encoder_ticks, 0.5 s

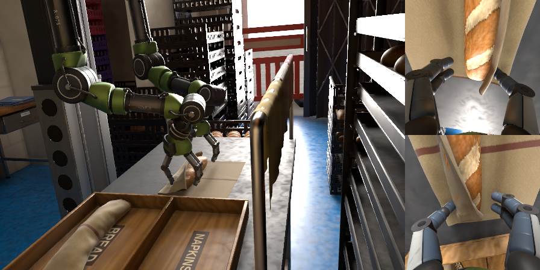R joints -14 -6 86 10 -114 17, 350 -142 31, 8 0 -100, 100 -3 8, 64, tips 0 -40 146, 12 42 147, -12 42 147. L joints -27 -1 81 15 -111 26, 356 56 31, 9 -1 -100, -100 4 -9, 67, tips 0 42 146, 12 -42 147, -12 -42 146. Torso joints 811. Base. Camera 716 -1063 470, -29 91 -29, 96 28 -8
1892,1978,3031,2159,751,2240,64,0,-40,146,12,42,147,-12,42,147,1739,2038,2968,2220,782,2349,67,0,42,146,12,-42,147,-12,-42,146,811,0,0,2048

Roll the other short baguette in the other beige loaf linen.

1901,2015,2979,2154,758,2229,68,0,-43,145,12,42,146,-12,42,146,1756,2081,2904,2214,784,2330,68,0,43,146,12,-42,147,-12,-42,147,812,0,0,2048
